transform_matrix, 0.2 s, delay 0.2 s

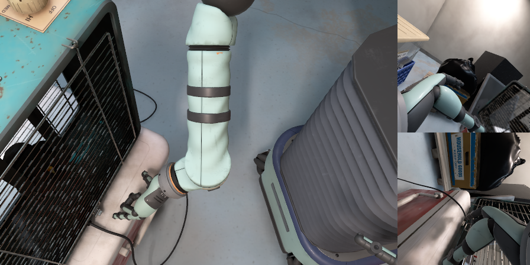R 606 -56 424, 46 -52 -72, 71 70 -5, 61, tips 13 -11 103, 13 89 104, 5 37 63. L 341 180 674, 85 -51 -12, -50 -86 12, 81, tips 13 10 103, 18 -89 104, 3 -89 105. Camera 559 134 1117, -16 -39 -91, -97 24 7
right matrix: -0.530 0.711 0.463 0.606 0.491 0.702 -0.517 -0.056 -0.692 -0.047 -0.720 0.424; gripper: 0.061; thumb: 0.013 -0.011 0.103; index: 0.013 0.089 0.104; middle: 0.005 0.037 0.063
left matrix: 0.165 -0.496 0.853 0.341 0.042 -0.860 -0.508 0.180 0.985 0.120 -0.121 0.674; gripper: 0.081; thumb: 0.013 0.010 0.103; index: 0.018 -0.089 0.104; middle: 0.003 -0.089 0.105

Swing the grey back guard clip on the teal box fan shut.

right matrix: -0.602 0.616 0.509 0.626 0.267 0.756 -0.598 -0.057 -0.752 -0.224 -0.619 0.420; thumb: 0.013 -0.010 0.103; middle: 0.005 0.036 0.062
left matrix: 0.163 -0.496 0.853 0.341 0.042 -0.860 -0.508 0.180 0.986 0.119 -0.120 0.674
